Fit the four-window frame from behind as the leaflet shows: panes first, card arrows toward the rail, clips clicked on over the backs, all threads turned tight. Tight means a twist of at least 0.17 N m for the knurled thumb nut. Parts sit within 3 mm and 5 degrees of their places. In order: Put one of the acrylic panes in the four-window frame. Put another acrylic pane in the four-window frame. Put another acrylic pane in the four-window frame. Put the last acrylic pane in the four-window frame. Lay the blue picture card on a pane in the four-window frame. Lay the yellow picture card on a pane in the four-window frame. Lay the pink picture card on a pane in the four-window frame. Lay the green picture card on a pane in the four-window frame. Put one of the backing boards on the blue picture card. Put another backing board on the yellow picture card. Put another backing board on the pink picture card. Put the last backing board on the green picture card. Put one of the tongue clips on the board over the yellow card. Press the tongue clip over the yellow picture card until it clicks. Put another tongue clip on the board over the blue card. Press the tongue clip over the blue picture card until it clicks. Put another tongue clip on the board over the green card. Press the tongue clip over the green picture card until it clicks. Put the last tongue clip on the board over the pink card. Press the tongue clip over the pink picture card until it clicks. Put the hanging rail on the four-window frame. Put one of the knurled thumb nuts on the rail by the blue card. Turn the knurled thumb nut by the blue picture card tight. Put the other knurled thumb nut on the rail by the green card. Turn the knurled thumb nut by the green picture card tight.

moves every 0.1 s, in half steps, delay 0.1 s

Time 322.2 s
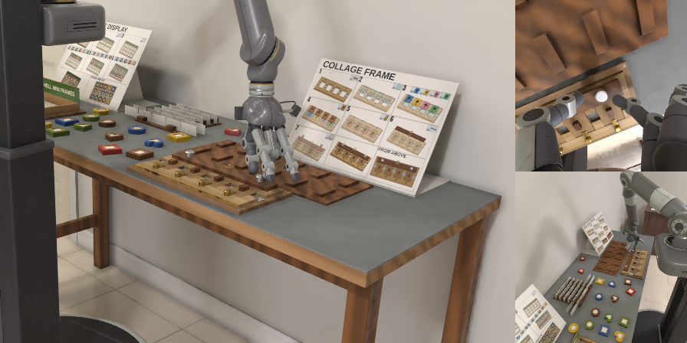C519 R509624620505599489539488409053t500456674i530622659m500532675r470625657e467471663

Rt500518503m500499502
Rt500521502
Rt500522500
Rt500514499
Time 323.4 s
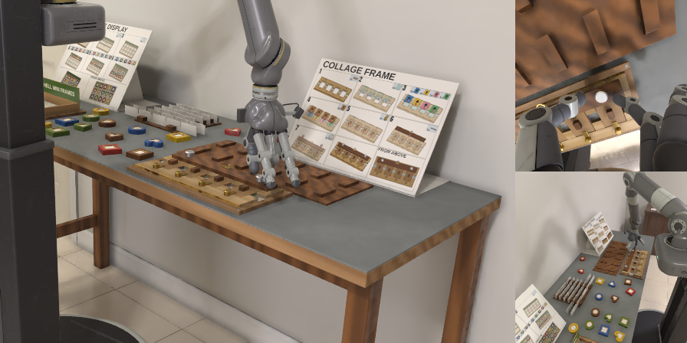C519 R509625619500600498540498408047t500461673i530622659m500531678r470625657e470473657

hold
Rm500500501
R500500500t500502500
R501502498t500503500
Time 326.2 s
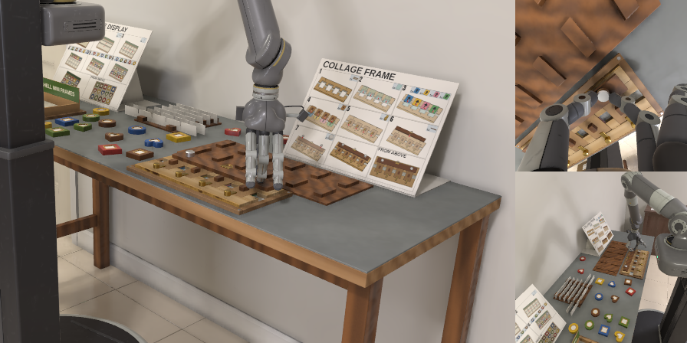C519 R509625620500600500506500400019t500482677i530621660m500524679r470625657e469475660

R503506495498524499500
R502506496498524499500
hold
hold
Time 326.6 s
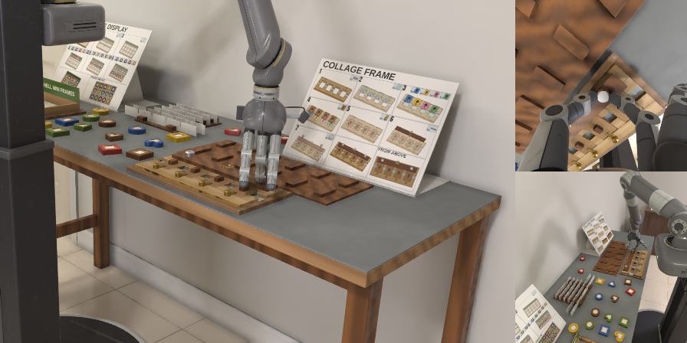C519 R509625620500600500491500400019t500482677i530621660m500524679r470625657e469476662

R499506497500502500500i500502499
hold
Rt500491500m500513500
Rt500478499m500515500
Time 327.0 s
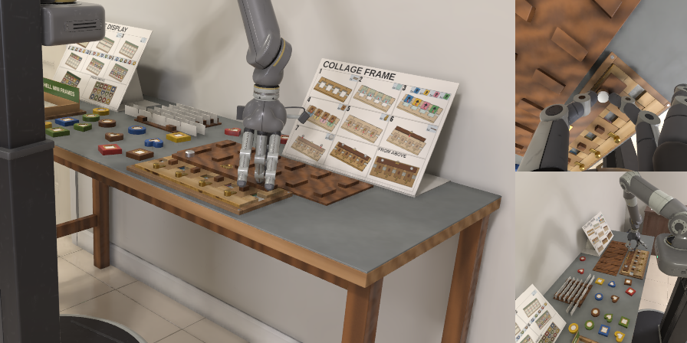C519 R509625620500600500489500401019t500482677i530622659m500524679r470625657e469476663

R500504496t500481497m500515500
R499502497t500477498m500518501
Rt500489500m500521501
Rt500497501m500519502
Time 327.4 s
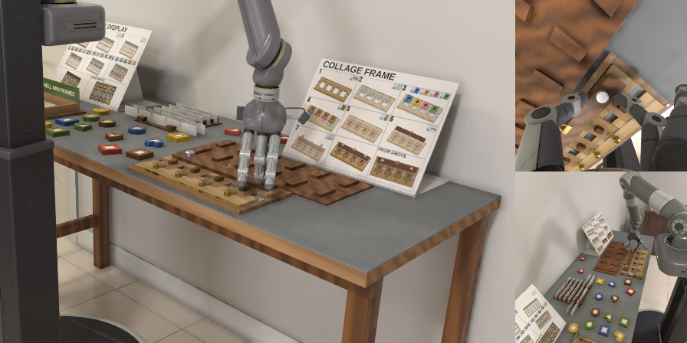C519 R509625620500600500489500401057t500459675i530623659m500539678r470625657e469476662

Rt500503501m500501501
Rt500504500m500489499
Rt500503500m500486499
Rm500491499
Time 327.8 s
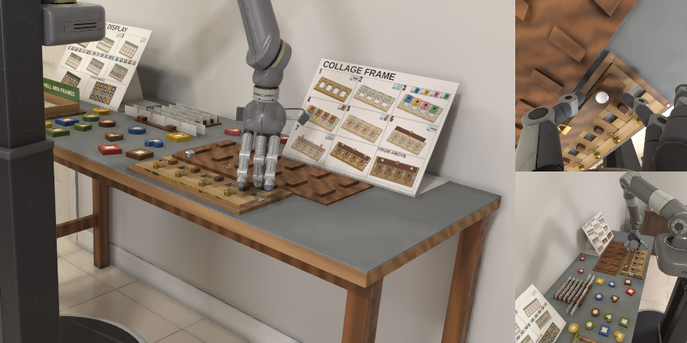C519 R509625619500600500489500401061t500459676i530623659m500543679r470625657e469476662

hold
Rt500501500
hold
R500498500t500495494i500502498m500505493
R500482500t500496492m500504492
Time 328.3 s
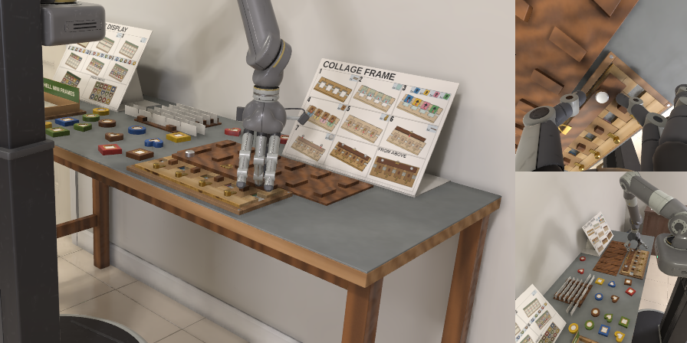C519 R509625619500600500489500401054t500460675i530623658m500537677r470625657e469476662

R500460500m500503493
R500432500t500499499i500500501m500499499r500499501
R500412500t500508498i500495504m500486497r500495505
R500402500t500501499i500500501m500499499r500500501
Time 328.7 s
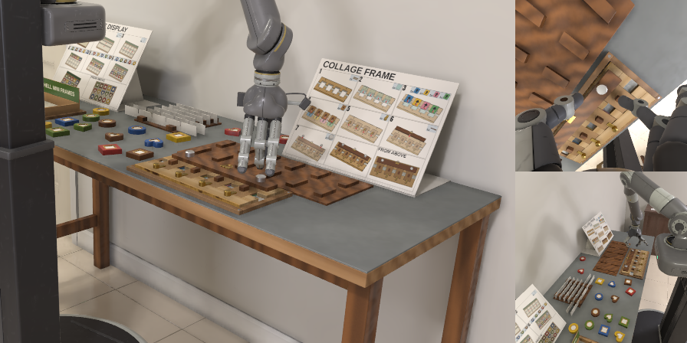C519 R509614619501600500489500401058t500458669i530624657m500539671r470624657e466470664

R500406500t500505499i500497503m500493497r500496503
R500426500t500496499i500503498m500508500r500502498
R500450500t500496499r500504496
R500476500r500505496
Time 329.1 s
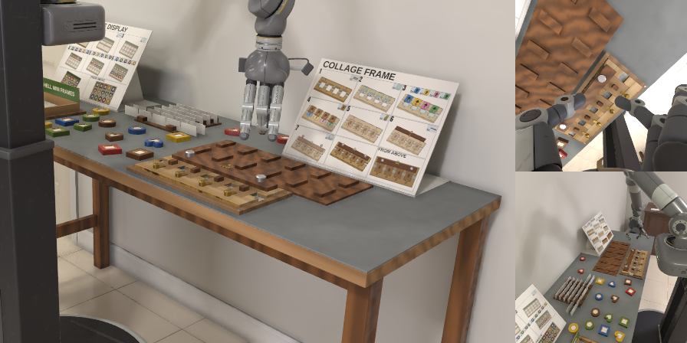C519 R509596619501600500489500401051t500461667i530624658m500536669r470620662e458457666

Rr500505496
hold
hold
hold
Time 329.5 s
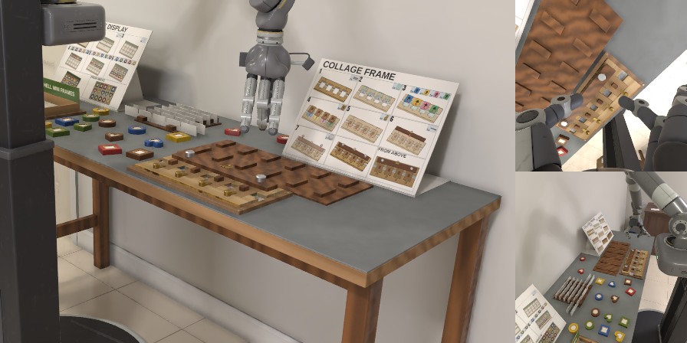C519 R509594620500600500489500401059t500458667i530625657m500540669r470623658e456456666

hold
hold
hold
hold
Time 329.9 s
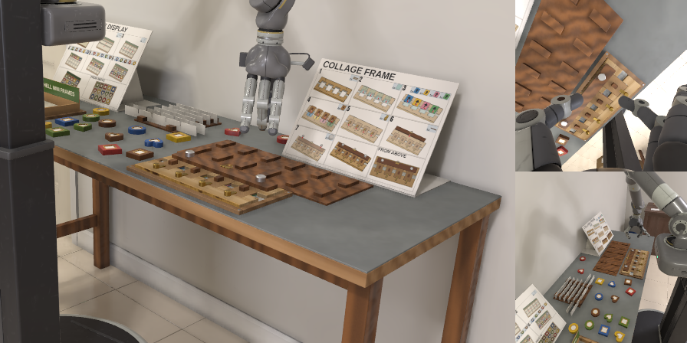C519 R509594620500600500489500401059t500458667i530625657m500540669r470623658e456456666

hold
hold
hold
hold
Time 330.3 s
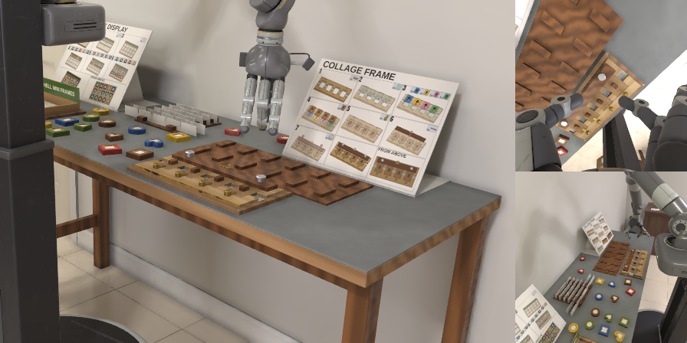C519 R509594620500600500489500401059t500458667i530625657m500540669r470623658e456456666

done
